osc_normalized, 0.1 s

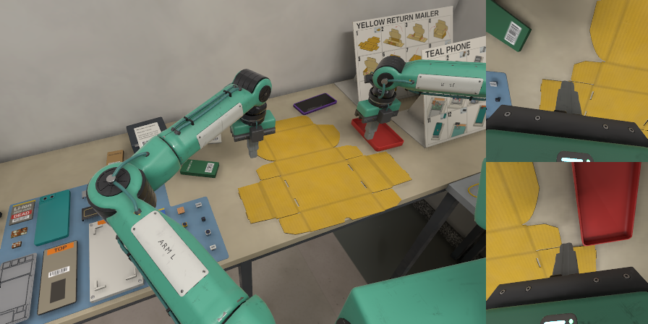R 663 -200 65, 0 0 -100, 9 -100 0, 0. L 636 173 96, 1 0 -100, 8 -100 0, 0. Base. Camera 15 308 687, 70 -12 -70, -20 -98 -3

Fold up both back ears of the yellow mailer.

[0.008, 0.001, -0.048, 0.000, 0.000, 0.000, 1.00, -0.001, -0.001, -0.087, 0.000, 0.000, 0.000, 1.00, 0.000, 0.000, 0.000]
